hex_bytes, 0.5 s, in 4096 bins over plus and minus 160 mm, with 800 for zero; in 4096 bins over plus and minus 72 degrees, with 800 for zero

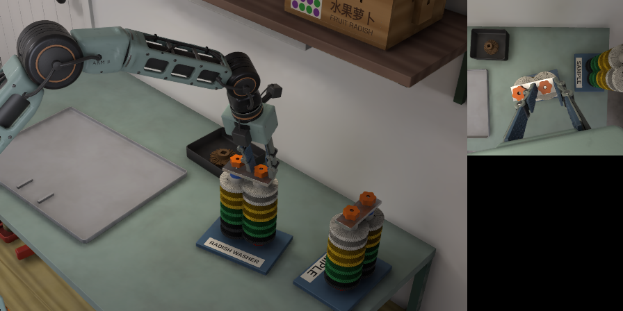R 63 877 1150, 18 95 25, 88 -4 -48, 41. Base. Camera 1116, 0 59 80, 100 0 0

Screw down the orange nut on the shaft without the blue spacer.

7F47F97FF8F48502DEB43800800800
